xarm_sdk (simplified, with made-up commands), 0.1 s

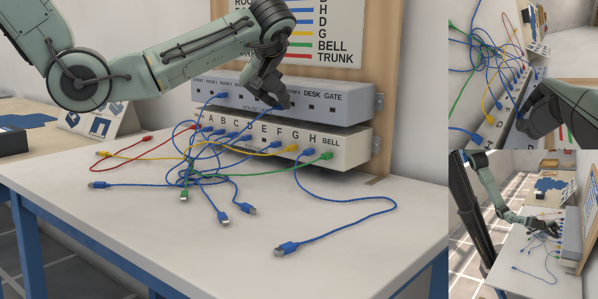R 580 -396 177, 61 -35 -71, 46 89 -4, 1, tips 18 43 148, 21 71 151, 8 54 76, -14 52 68. Base. Camera -422 -690 366, 88 38 -27, 39 -92 -2
arm.set_servo_cartesian([580.4, -395.7, 177.1, -176.8, 44.4, 155.1])
arm.set_gripper_position(5)
arm.move_thumb(18.5, 43.0, 148.0)
arm.move_index(21.2, 71.4, 150.6)
arm.move_middle(8.2, 54.0, 75.9)
arm.move_ring(-13.6, 51.6, 67.6)
base.move(0.0, 0.0, 0.0)

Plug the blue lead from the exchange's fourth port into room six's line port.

arm.set_servo_cartesian([582.1, -398.3, 178.0, -176.8, 44.3, 156.1])
arm.set_gripper_position(0)
arm.move_thumb(21.0, 57.3, 143.4)
arm.move_index(24.1, 55.2, 144.3)
arm.move_middle(8.1, 53.2, 76.3)
arm.move_ring(-13.5, 50.8, 68.2)
base.move(0.1, 0.0, 0.0)
